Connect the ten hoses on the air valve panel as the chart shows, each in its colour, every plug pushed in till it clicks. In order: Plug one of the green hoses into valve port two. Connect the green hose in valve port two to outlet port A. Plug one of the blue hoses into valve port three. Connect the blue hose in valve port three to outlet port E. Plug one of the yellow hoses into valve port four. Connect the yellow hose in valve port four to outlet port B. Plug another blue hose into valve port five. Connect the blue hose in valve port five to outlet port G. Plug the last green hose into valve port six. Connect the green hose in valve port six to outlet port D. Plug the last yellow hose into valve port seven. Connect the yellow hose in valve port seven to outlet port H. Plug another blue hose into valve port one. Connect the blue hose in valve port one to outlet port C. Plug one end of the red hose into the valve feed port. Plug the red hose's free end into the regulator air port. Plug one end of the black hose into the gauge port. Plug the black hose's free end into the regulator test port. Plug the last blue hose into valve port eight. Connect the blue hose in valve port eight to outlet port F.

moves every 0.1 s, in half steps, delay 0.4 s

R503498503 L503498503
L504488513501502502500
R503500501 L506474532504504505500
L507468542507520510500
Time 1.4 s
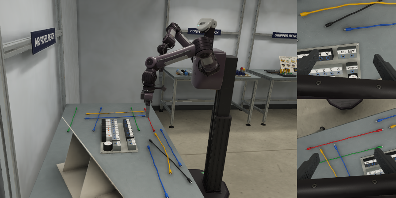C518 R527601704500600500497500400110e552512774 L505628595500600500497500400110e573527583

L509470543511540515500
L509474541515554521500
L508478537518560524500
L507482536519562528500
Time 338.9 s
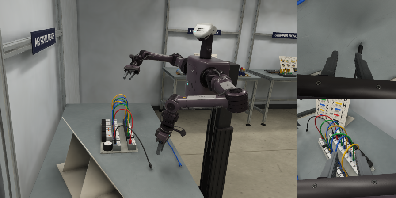C518 R466599690471547417406500533033e563572766 L521662543481598508462500408033e599575506

hold
hold
hold
hold
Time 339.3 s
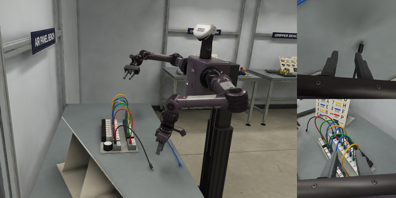C518 R466599690471547417406500533033e563572766 L521662543481598508462500408033e599575506

hold
hold
hold
hold
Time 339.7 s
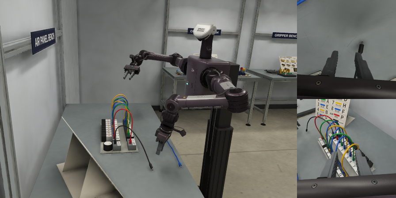C518 R466599690471547417406500533033e563572766 L521662543481598508462500408033e599575506

hold
hold
hold
hold
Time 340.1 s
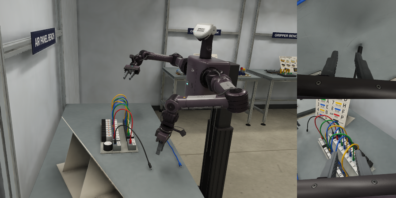C518 R466599690471547417406500533033e563572766 L521662543481598508462500408033e599575506

hold
hold
hold
hold
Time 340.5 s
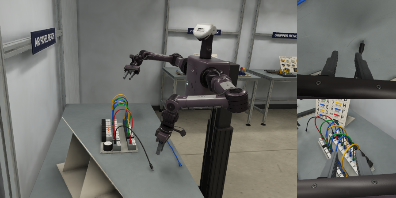C518 R466599690471547417406500533033e563572766 L521662543481598508462500408033e599575506

hold
hold
hold
hold
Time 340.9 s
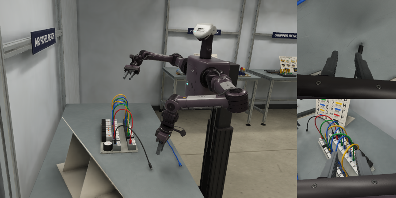C518 R466599690471547417406500533033e563572766 L521662543481598508462500408033e599575506

hold
hold
hold
hold
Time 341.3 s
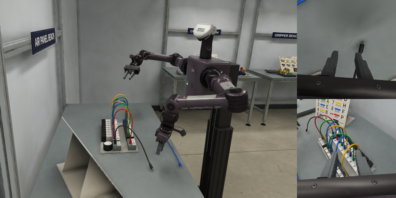C518 R466599690471547417406500533033e563572766 L521662543481598508462500408033e599575506

hold
hold
hold
hold
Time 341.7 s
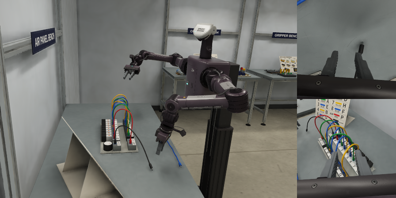C518 R466599690471547417406500533033e563572766 L521662543481598508462500408033e599575506

hold
hold
hold
hold
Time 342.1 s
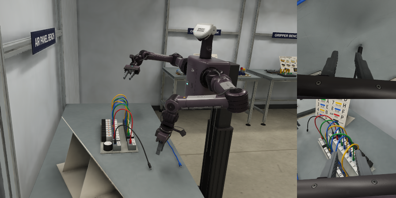C518 R466599690471547417406500533033e563572766 L521662543481598508462500408033e599575506

hold
hold
hold
hold
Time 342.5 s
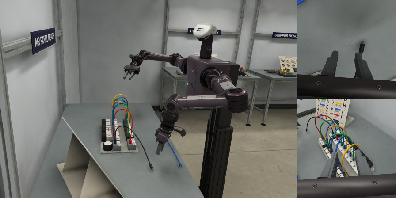C518 R466599690471547417406500533033e563572766 L521662543481598508462500408033e599575506

hold
hold
hold
hold
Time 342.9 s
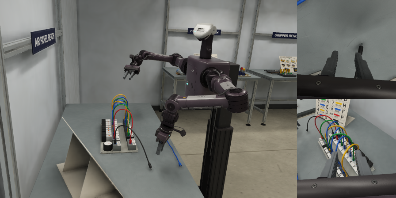C518 R466599690471547417406500533033e563572766 L521662543481598508462500408033e599575506

hold
hold
hold
hold
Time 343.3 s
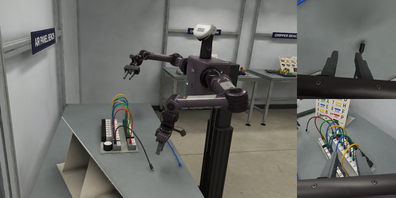C518 R466599690471547417406500533033e563572766 L521662543481598508462500408033e599575506

hold
hold
hold
hold
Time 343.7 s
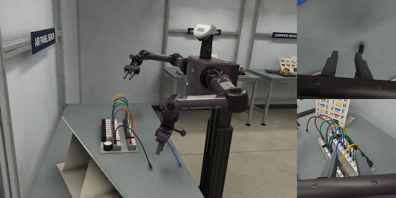C518 R466599690471547417406500533033e563572766 L521662543481598508462500408033e599575506

hold
hold
hold
hold
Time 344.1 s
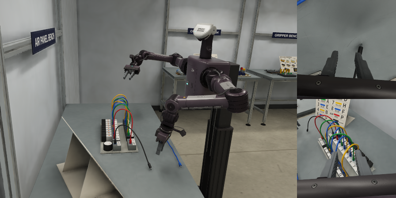C518 R466599690471547417406500533033e563572766 L521662543481598508462500408033e599575506

hold
hold
hold
hold
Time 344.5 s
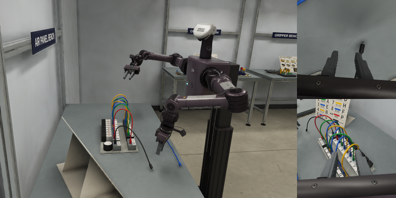C518 R466599690471547417406500533033e563572766 L521662543481598508462500408033e599575506

hold
hold
hold
hold
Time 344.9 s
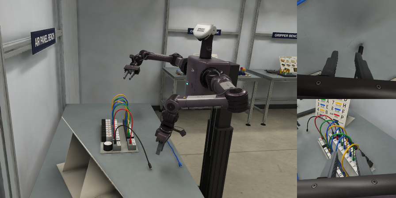C518 R466599690471547417406500533033e563572766 L521662543481598508462500408033e599575506

hold
hold
hold
hold
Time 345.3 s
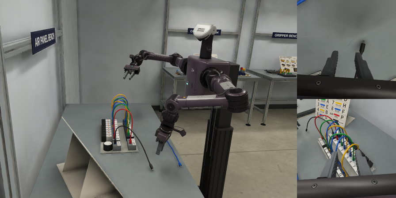C518 R466599690471547417406500533033e563572766 L521662543481598508462500408033e599575506

hold
hold
hold
hold
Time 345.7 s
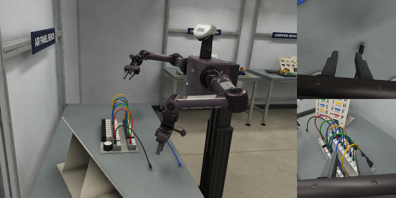C518 R466599690471547417406500533033e563572766 L521662543481598508462500408033e599575506

hold
hold
hold
hold
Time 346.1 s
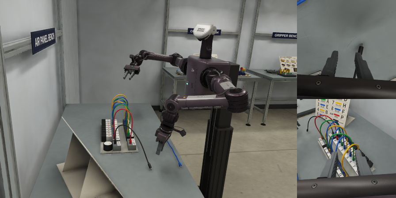C518 R466599690471547417406500533033e563572766 L521662543481598508462500408033e599575506

hold
hold
hold
hold
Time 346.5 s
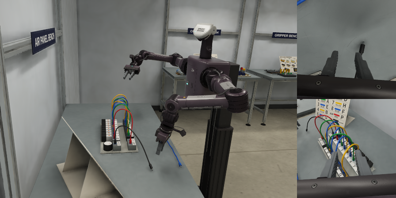C518 R466599690471547417406500533033e563572766 L521662543481598508462500408033e599575506

hold
hold
hold
hold
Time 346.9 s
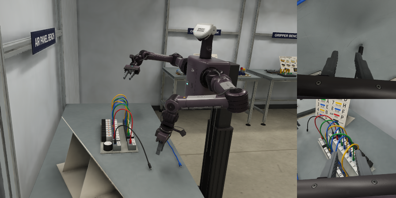C518 R466599690471547417406500533033e563572766 L521662543481598508462500408033e599575506

hold
hold
hold
hold
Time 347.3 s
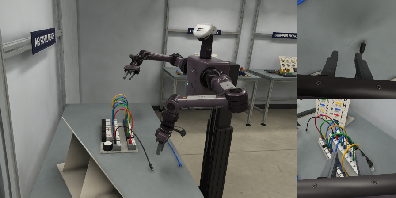C518 R466599690471547417406500533033e563572766 L521662543481598508462500408033e599575506

hold
hold
hold
hold
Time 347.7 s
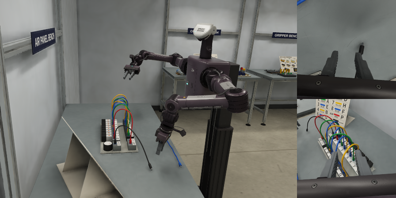C518 R466599690471547417406500533033e563572766 L521662543481598508462500408033e599575506

hold
hold
hold
hold
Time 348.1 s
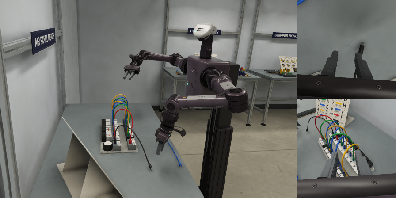C518 R466599690471547417406500533033e563572766 L521662543481598508462500408033e599575506

hold
hold
hold
hold
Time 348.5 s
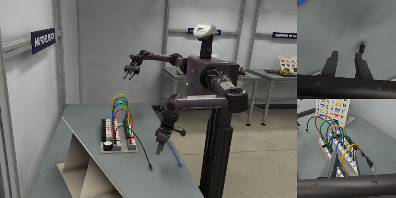C518 R466599690471547417406500533033e563572766 L521662543481598508462500408033e599575506

hold
hold
hold
hold
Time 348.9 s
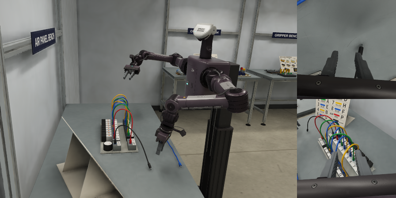C518 R466599690471547417406500533033e563572766 L521662543481598508462500408033e599575506

hold
hold
hold
hold
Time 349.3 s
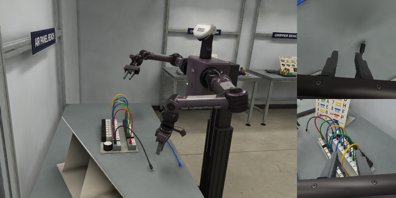C518 R466599690471547417406500533033e563572766 L521662543481598508462500408033e599575506

hold
hold
hold
hold
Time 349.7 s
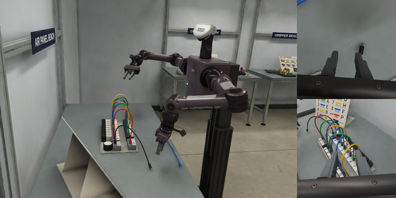C518 R466599690471547417406500533033e563572766 L521662543481598508462500408033e599575506

hold
hold
hold
hold
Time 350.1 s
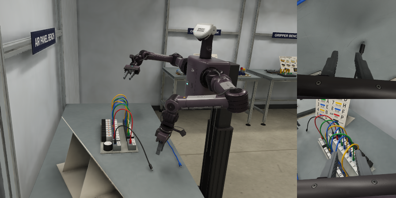C518 R466599690471547417406500533033e563572766 L521662543481598508462500408033e599575506

hold
hold
hold
hold
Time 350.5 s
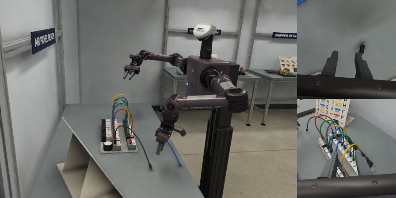C518 R466599690471547417406500533033e563572766 L521662543481598508462500408033e599575506

hold
hold
hold
hold
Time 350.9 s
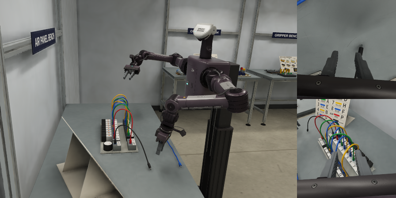C518 R466599690471547417406500533033e563572766 L521662543481598508462500408033e599575506

hold
hold
hold
hold
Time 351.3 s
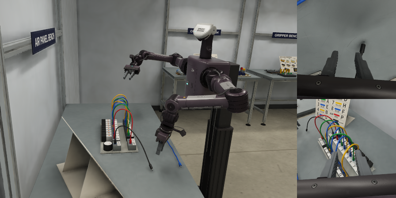C518 R466599690471547417406500533033e563572766 L521662543481598508462500408033e599575506

hold
hold
hold
hold
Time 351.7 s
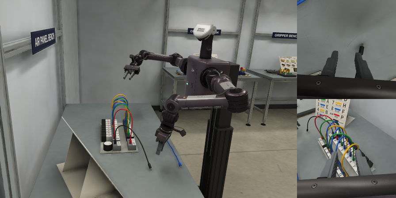C518 R466599690471547417406500533033e563572766 L521662543481598508462500408033e599575506

hold
hold
hold
hold
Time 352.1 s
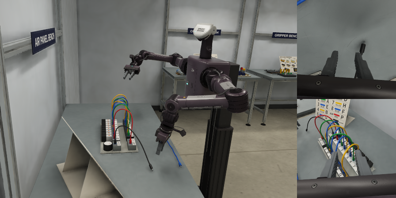C518 R466599690471547417406500533033e563572766 L521662543481598508462500408033e599575506

hold
hold
hold
hold
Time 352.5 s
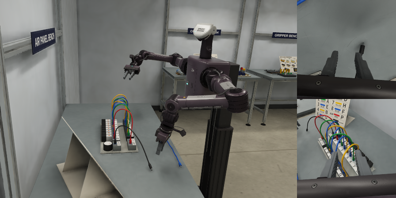C518 R466599690471547417406500533033e563572766 L521662543481598508462500408033e599575506

hold
hold
hold
hold
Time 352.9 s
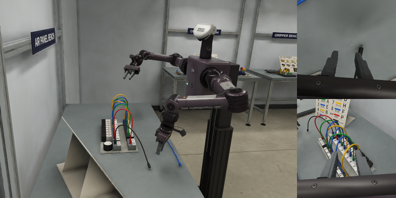C518 R466599690471547417406500533033e563572766 L521662543481598508462500408033e599575506

hold
hold
hold
hold
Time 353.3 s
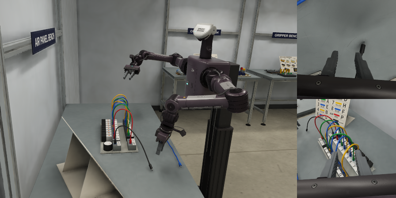C518 R466599690471547417406500533033e563572766 L521662543481598508462500408033e599575506

hold
hold
hold
hold
